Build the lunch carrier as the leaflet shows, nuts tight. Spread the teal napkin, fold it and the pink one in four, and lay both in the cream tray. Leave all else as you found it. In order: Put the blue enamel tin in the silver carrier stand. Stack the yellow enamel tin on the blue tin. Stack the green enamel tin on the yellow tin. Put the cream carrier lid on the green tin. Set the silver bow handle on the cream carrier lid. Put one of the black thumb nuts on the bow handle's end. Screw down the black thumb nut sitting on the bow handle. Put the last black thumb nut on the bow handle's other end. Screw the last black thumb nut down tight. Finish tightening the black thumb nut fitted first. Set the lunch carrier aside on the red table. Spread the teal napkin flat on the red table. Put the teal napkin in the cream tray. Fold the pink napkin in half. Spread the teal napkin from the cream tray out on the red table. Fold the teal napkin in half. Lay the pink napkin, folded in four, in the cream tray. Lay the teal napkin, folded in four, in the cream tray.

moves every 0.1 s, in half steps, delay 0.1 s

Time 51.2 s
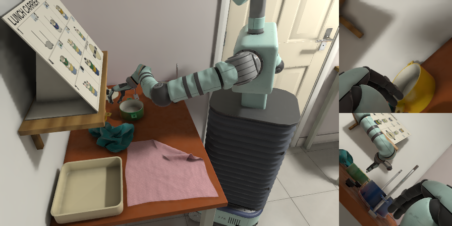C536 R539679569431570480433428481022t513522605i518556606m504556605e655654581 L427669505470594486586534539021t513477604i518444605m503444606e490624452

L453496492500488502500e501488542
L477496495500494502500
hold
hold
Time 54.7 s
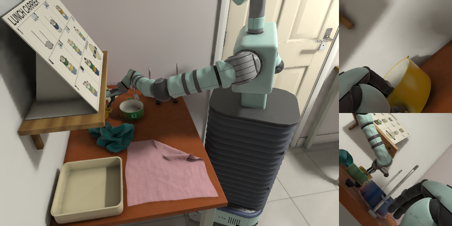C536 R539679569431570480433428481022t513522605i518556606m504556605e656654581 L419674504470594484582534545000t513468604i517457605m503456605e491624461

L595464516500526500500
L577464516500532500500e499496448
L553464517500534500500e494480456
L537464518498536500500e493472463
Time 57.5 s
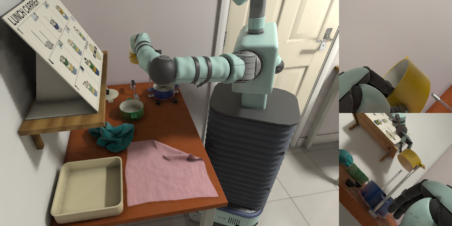C536 R539679569431570480433428481022t513522605i518556606m504556605e655654581 L465622531495594534512535407000t513468604i517456605m504456605e492586425

L529488519502538500500
L531502518500538500500
L531512518500538500500
L533520518500538500500
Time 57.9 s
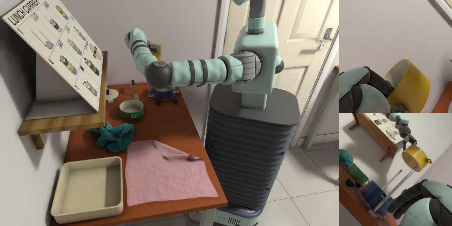C536 R539679569431570480433428481022t513522605i518556606m504556605e655654581 L471620535505594535487535407000t513468604i517456605m504456605e489593431

L533526518502538500500
L533528518502538500500
L531530518500536500500
L524540513500526500500e499544536
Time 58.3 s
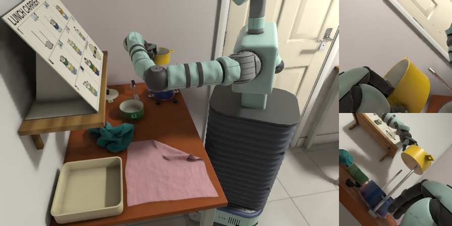C536 R539679569431570480433428481022t513522605i518556606m504556605e655654581 L478627540516594532458535416000t513468604i517456605m504456605e487601440

L517550508500516500500
L508546503500508500500
L504532499
L501514496
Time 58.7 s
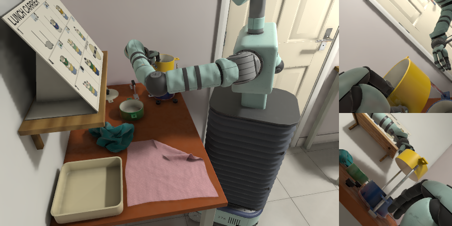C536 R539679569431570480433428481022t513522605i518556606m504556605e656654581 L481637542519594529449535421000t513468604i517456605m504456605e487609446

hold
hold
L502496500
L502498500502500500500
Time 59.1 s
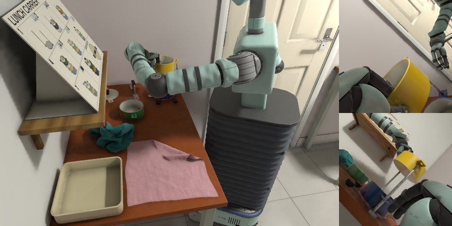C536 R539679569431570480433428481022t513522605i518556606m504556605e656654581 L481639541519594529449535421000t513468604i517456605m504456605e487611445

L502506500504502498500
L502514502505506493500
L504518501507506493500
L502516502505504495500
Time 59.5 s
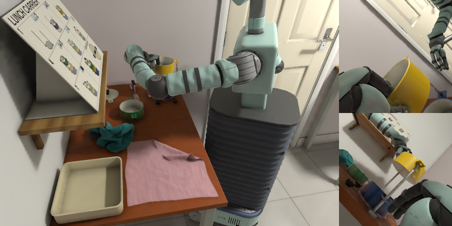C536 R539679569431570480433428481022t513522605i518556606m504556605e656654581 L481642542523592531448538424000t513468604i517456605m504456605e488613446

L502510500e505524511
L502508498e507524507
L504510498
L504508498
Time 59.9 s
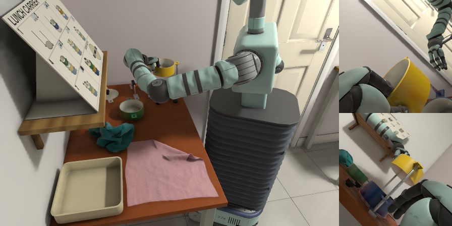C536 R539679569431570480433428481022t513522605i518556606m504556605e655654581 L481645542524592532448540425000t513468604i517456605m504456605e489618448

L502502500
hold
hold
L502496498
L502498498
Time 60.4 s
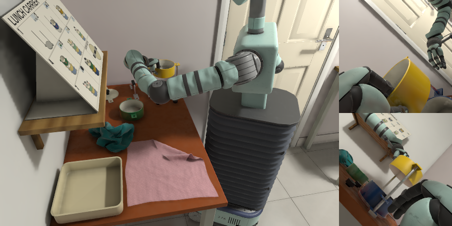C536 R539679569431570480433428481022t513522605i518556606m504556605e655654581 L482646542524592532448540425000t513468604i517456605m504456605e489619448

L502512498
L502528498502502498500
L500542498
L500550498500500500500
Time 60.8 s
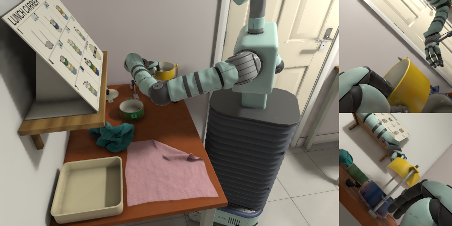C536 R539679569431570480433428481022t513522605i518556606m504556605e655654581 L481651542525591532447541425000t513468604i517456605m504456605e490621448

L502552498
L504548498
L502540498
L502526498
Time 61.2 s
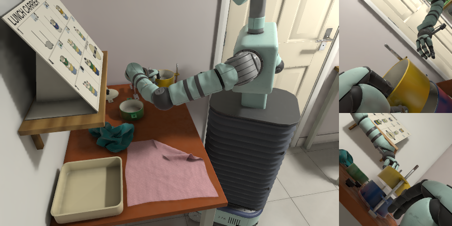C536 R539679569431570480433428481022t513522605i518556606m504556605e655654581 L481663542525591532447541425000t513468604i517456605m504456605e492628450

L502516498
L502508498
L502502498
hold
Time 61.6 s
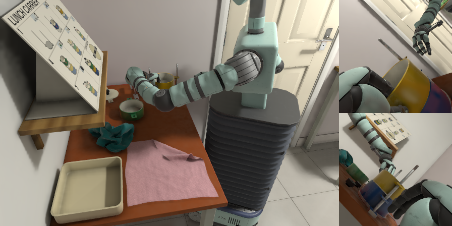C536 R539679569431570480433428481022t513522605i518556606m504556605e655654581 L481667542525591532447541425000t513468604i517456605m504456605e494631451

hold
L500498500t501489496i500506498m500505498
Lt500496499i500502499m500502499
L502496498t500501500i500499500m500499500
Lt500502500m500499500
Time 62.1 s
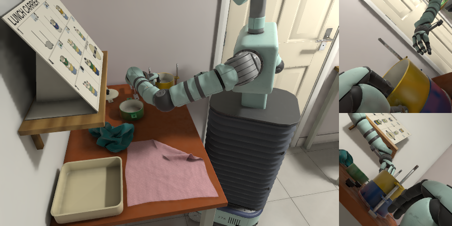C536 R539679569431570480433428481022t513522605i518556606m504556605e655654581 L481667542525591532447541425000t513468604i517456605m504455605e494631451

Lt500502500i500498500m500498500
Lt500502500i500498500m500498500
Lt500506500i500493500m500493500
Lt500508500i500491500m500491500
Lt500506500i500492500
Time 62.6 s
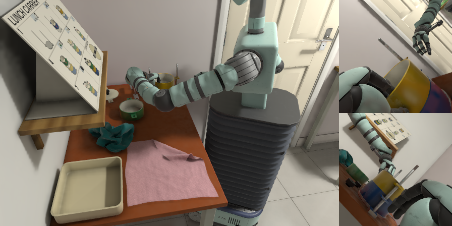C536 R539679569431570480433428481022t513522605i518556606m504556605e655654581 L481667542525591532447541425007t513471604i517452605m504452606e494631451

Lm500495500
hold
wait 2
L502496500
L502494500
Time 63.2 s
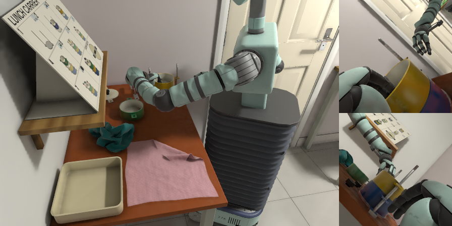C536 R539679569431570480433428481022t513522605i518556606m504556605e655654581 L481667542525591532447541425021t513477604i517444605m503444606e494631451

L502484500
L502470498
L502450498e487470494
L502432498500502500500e483462494
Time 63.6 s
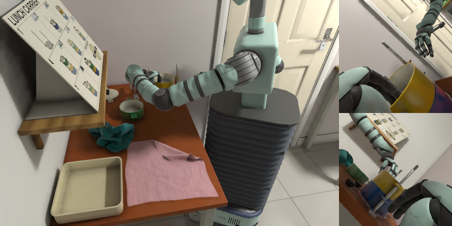C536 R539679569431570480433428481022t513522605i518556606m504556605e655654581 L481663542525591532447541425021t513477604i517444605m503444606e493629450

L502418498e483458494
L502412500e483456496
L502414500
L502424498
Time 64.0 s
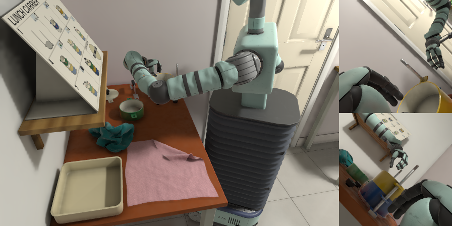C536 R539679569431570480433428481022t513522605i518556606m504556605e655654581 L481645542525591532447540426021t513477604i517444605m504444606e489620448

L502444498
L502462500
L502480500
L502492498
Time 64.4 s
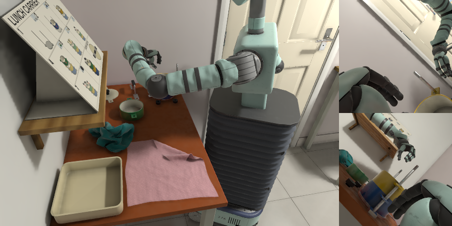C536 R539679569431570480433428481022t513522605i518556606m504556605e655654581 L481634542525591532447541426021t513477604i517444605m504444606e488614448

hold
hold
L499502494500492500500
L498506488500484500500
L498510482500478500500
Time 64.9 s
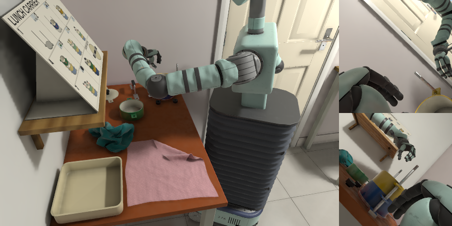C536 R539679569431570480433428481022t513522605i518556606m504556605e655654581 L481635542525591532449540424021t513477604i517444605m504444606e488614447

L493516479498470500500
L491518477498466498500
L493520475498464498500
L493520475498464500500
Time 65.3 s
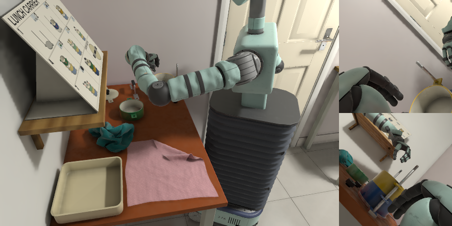C536 R539679569431570480433428481022t513522605i518556606m504556605e655654581 L479638538518592536466540415021t513477604i517444605m504444606e490615437

L493518477500464500500
L493518477500464500500
L491518475498464500500
L491518475498464500500
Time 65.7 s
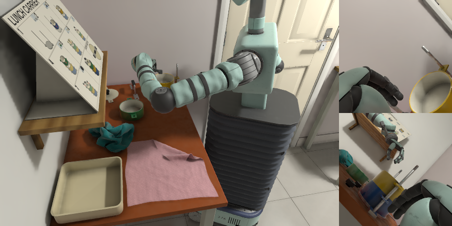C536 R539679569431570480433428481022t513522605i518556606m504556605e655654581 L477643532507592538491539408021t513477604i517444605m504444606e493614426

L493520477498464500500
L493520479498464500500
L493518479498464500500
L493518477498464500500
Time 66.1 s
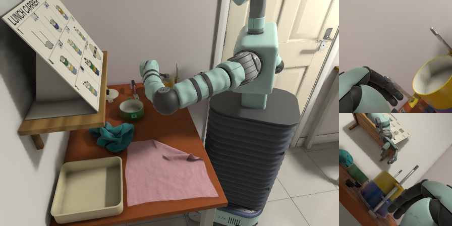C536 R539679569431570480433428481022t513522605i518556606m504556605e655654581 L475648527497593538517538409021t513477604i517444605m504444606e495610419

L493518477498464500500
L491518477498464500500
L491518479498462502500
L491518479498462502500
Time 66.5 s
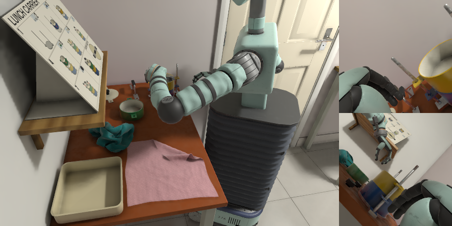C536 R539679569431570480433428481022t513522605i518556606m504556605e655654581 L472653522488593534541536416021t513477604i517444605m504444606e499618415

L491518479498462500500
L491520477498462500500
L491520479498464500500
L491520479498464500500
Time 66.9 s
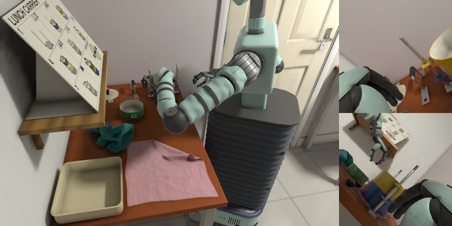C536 R539679569431570480433428481022t513522605i518556606m504556605e655654581 L470658517478594528563535431021t513477604i517444605m504444606e504628415

L493520477498464500500
L493518479498464500500
L491518479498464500500
L491520479498462502500
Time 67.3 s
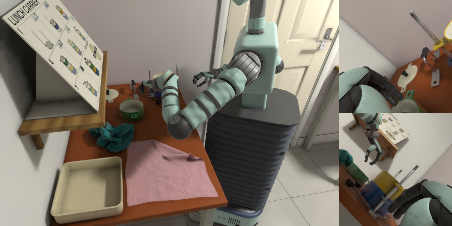C536 R539679569431570480433428481022t513522605i518556606m504556605e655654581 L467662512472594520580534450021t513477604i517444605m504444606e507637418

L491520479498464502500
L494518481498466500500
L494516483498468500500
L494512487498476500500
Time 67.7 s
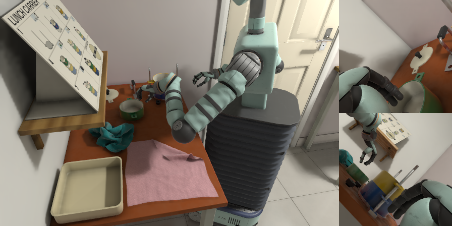C536 R539679569431570480433428481022t513522605i518556606m504556605e655654581 L465667508468594512589535470021t513477604i517444605m504444606e511647423

L497506490498484500500
hold
hold
L502498500500500500500
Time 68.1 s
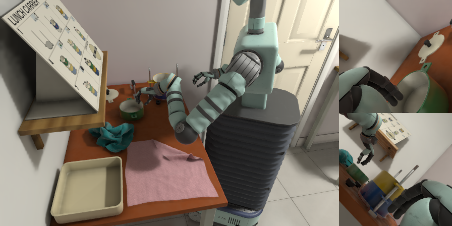C536 R539679569431570480433428481022t513522605i518556606m504556605e655654581 L464669505466594506593534485021t513477604i517444605m504444606e514651426

hold
L502500500
L502512500e499496496
L502528498e501498494
L500538498e505502495
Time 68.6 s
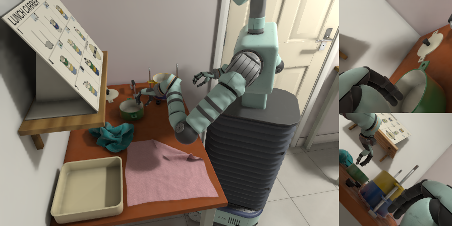C536 R539679569431570480433428481022t513522605i518556606m504556605e655654581 L464672505466594506593534485021t513477604i517444605m504444606e514651426

L500542498e508506497
L502536500e508506497
L502526500e506504499
L502512500
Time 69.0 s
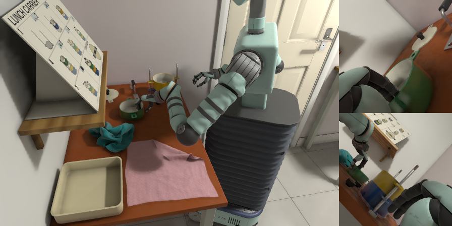C536 R539679569431570480433428481022t513522605i518556606m504556605e655654581 L464681505466594506593534485021t513477604i517444605m504444606e515652425

hold
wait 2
Lt500495500i501505500m500506499
hold
Li500505500m500505500
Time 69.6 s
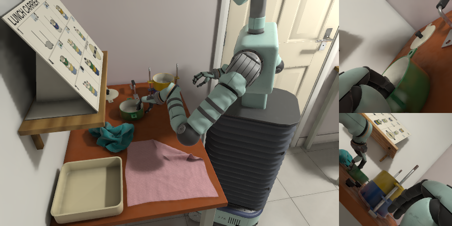C536 R539679569431570480433428481022t513522605i518556606m504556605e655654581 L464682505466594506593534485019t513477604i517445605m504445605e516652425

L502498498t500496500i500505500m500504500
Lt500497500i500505500m500504500
Lt500497500i500505500m500505500
Lt500496500i500505500m500505500
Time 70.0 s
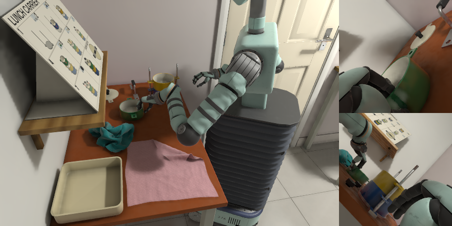C536 R539679569431570480433428481022t513522605i518556606m504556605e655654581 L464682505466594506593534485008t513471604i518451605m504451605e516652425

Li500505500m500505500
Lm500500499
Lt500495498i499504498m500502499
Lt501488496i499508496m500503498
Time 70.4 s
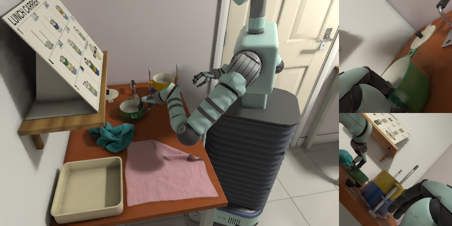C536 R539679569431570480433428481022t513522605i518556606m504556605e655654581 L464682505467594506593534485003t513470605i518455606m503455606e516652425

Lt502483494i499510495m500505498
Lt502485494
Lt502485494i499510496m501506497
hold
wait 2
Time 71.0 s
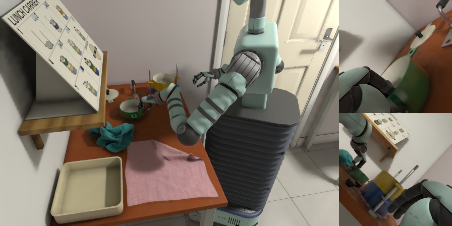C536 R539679569431570480433428481022t513522605i518556606m504556605e655654581 L464682505467594506593534485000t513468604i518457605m504455605e516652425

L502478500
L500458500
L498438502500508502500
L493420505500516502500e468464490
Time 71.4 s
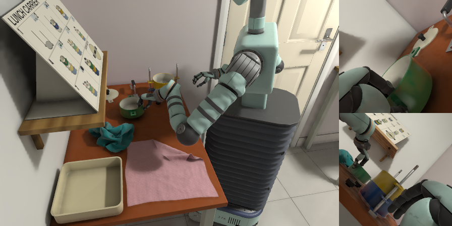C536 R539679569431570480433428481022t513522605i518556606m504556605e655654581 L464678505467594506593534485000t513468604i518457605m504455605e515652425

L485404508500524502500e456444483
L481398512500532500500e453430478
L480396515500536500500e457422477
L480396515500538502500e463420479
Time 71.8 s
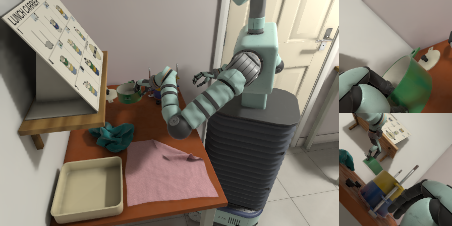C536 R539679569431570480433428481022t513522605i518556606m504556605e655654581 L460657508469594512588534465000t513468604i518457605m504455605e507640422

L477394513502538502500
L477394513502538500500
L478396515502538500500
L480398517500538500500
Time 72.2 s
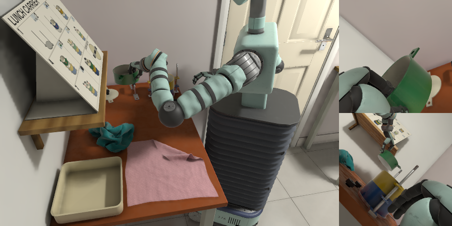C536 R539679569431570480433428481022t513522605i518556606m504556605e655654581 L455634511473594521574534442000t513468604i518457605m504455605e499623418

L487406522500538500500
L498418531502538502500
L514438545502538502500
L529458557502538502500
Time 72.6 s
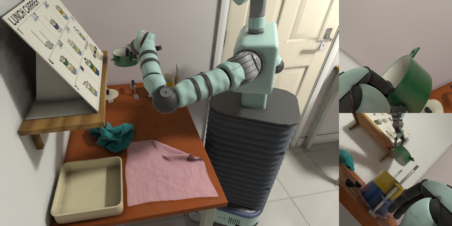C536 R539679569431570480433428481022t513522605i518556606m504556605e655654581 L453618516480594527557534425000t513468604i518457605m504455605e495610420

L543476569502536500500
L554492576502536500500
L561506571502538502500
L566516556502538502500
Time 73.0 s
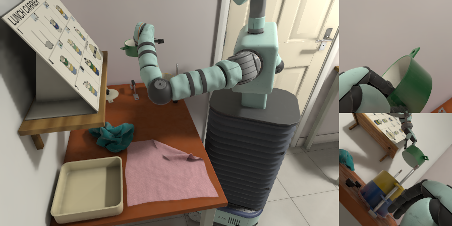C536 R539679569431570480433428481022t513522605i518556606m504556605e655654581 L463613533489594532530534411000t513468604i518457605m504455605e490609431

L569532536502538500500
L571546517500536500500
L571556503500536500500t503484494i499509496
L568562495502534498500e518560496
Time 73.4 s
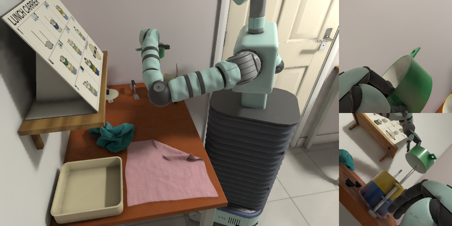C536 R539679569431570480433428481022t513522605i518556606m504556605e655654581 L476620540497594534508534406000t513468604i518457605m504455605e490615437

L550564494502524498500
L528560496500514500500
L512546496
L504532498
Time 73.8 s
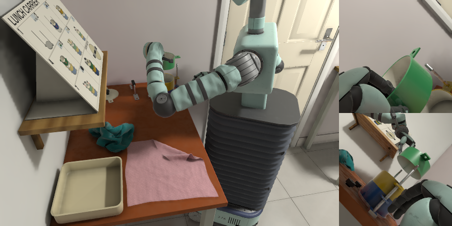C536 R539679569431570480433428481022t513522605i518556606m504556605e655654581 L487636540504594534489534407000t513468604i518457605m504455605e494626436

L502514500
hold
L502496498
L502496498502500500500
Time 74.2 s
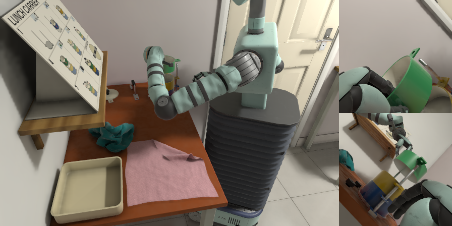C536 R539679569431570480433428481022t513522605i518556606m504556605e655654581 L487639540504594534489534407000t513468604i518457605m504455605e495629436

hold
hold
L502506500502498500500
L502516500504496499500
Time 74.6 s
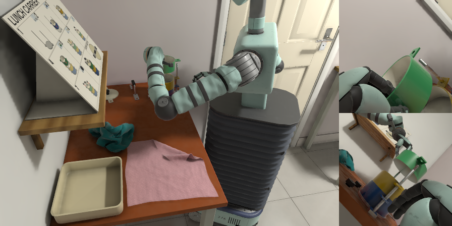C536 R539679569431570480433428481022t513522605i518556606m504556605e655654581 L487639540504594535490535407000t513468604i518457605m504455605e495629436

L502518498504496499500
L502514498504498499500
L502512498
L502510500
